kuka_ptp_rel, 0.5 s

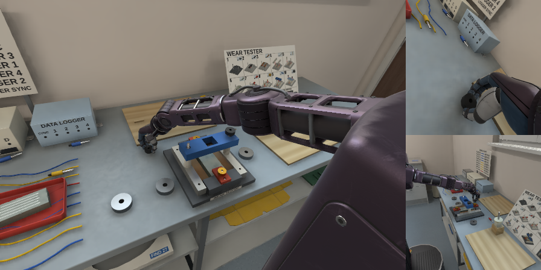R joints 70 0 -102 37 73 -32 22, 645 48 17, 0 0 -100, 89 45 -1, 24, tips 13 20 104, 21 57 105, 5 56 105, -8 34 52, -17 33 47. Torso joints 715. Base. Camera 82 154 514, 69 -39 -61, -44 -90 7

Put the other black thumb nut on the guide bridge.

PTP_REL {A1 11.56, A2 14.23, A3 -4.82, A4 30.73, A5 -5.33, A6 -5.02, A7 14.03}
GRIP(9.5)
SET_thumb({thumb_x 0.1, thumb_y 2.3, thumb_z -0.2})
SET_index({index_x -1.0, index_y -1.3, index_z -0.1})
SET_ring({ring_x -0.4, ring_y -0.2, ring_z -2.4})
SET_little({little_x -0.3, little_y 0.5, little_z -2.2})
